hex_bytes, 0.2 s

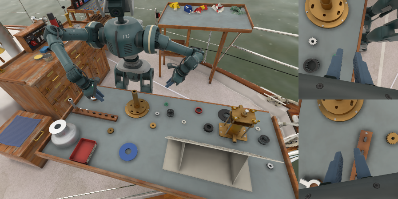R -324 674 628, 40 91 7, 17 0 -99, 22. L 83 662 713, -54 83 15, 26 0 97, 22. Base. Camera 1724, -4 75 66, 100 5 0

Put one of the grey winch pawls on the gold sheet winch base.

7D68B195B7478A1969CBA800800800800800800CD4800800800
